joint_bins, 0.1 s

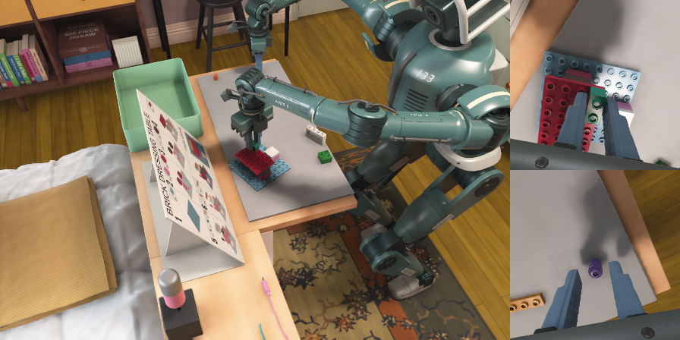R joints 114 80 -113 103 -86 89 -143, 406 -435 43, 0 0 -100, -26 -97 0, 31. L joints 103 -5 -103 51 108 -87 -12, 543 -47 78, 0 0 -100, -92 -40 0, 19. Torso joints 258. Base. Camera 789 861 1028, -17 -64 -75, -96 29 -3

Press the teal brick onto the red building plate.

125 128 127 128 127 125 128 0 128 128 128 128 128 128 128 67 128 128 128 128
